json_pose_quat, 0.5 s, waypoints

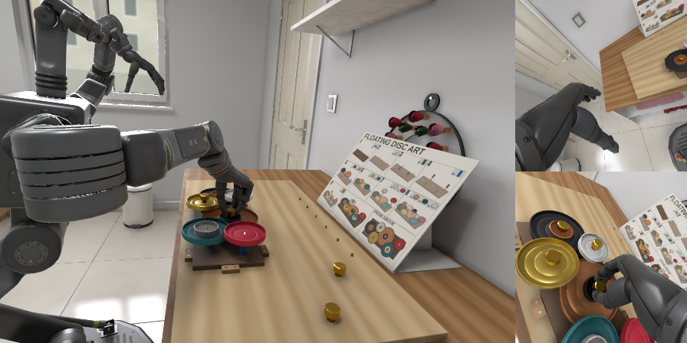R 421 -267 72, -1 1 -100, 94 34 0, 18, tips 15 31 125, 25 63 126, 6 64 125, -10 42 56, -22 42 51. L 280 249 348, 0 0 -100, -100 0 0, 96, tips 15 12 123, 21 -106 124, 4 -106 125, -13 -107 122, -28 -104 102. Base. Camera 158 -883 372, 46 84 -27, 89 -46 7
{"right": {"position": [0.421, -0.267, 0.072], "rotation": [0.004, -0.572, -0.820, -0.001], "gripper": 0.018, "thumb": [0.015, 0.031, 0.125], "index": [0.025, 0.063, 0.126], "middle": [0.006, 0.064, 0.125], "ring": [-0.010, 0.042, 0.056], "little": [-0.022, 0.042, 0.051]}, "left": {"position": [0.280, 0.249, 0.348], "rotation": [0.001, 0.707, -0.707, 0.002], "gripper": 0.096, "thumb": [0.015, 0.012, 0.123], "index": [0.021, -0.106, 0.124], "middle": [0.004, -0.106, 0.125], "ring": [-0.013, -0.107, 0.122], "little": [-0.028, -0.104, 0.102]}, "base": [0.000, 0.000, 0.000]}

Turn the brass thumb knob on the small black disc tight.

{"right": {"position": [0.422, -0.267, 0.072], "rotation": [0.005, -0.895, -0.446, 0.000], "gripper": 0.003, "thumb": [0.017, 0.052, 0.118], "index": [0.022, 0.051, 0.122], "middle": [0.006, 0.053, 0.120], "ring": [-0.010, 0.042, 0.057], "little": [-0.021, 0.042, 0.051]}}
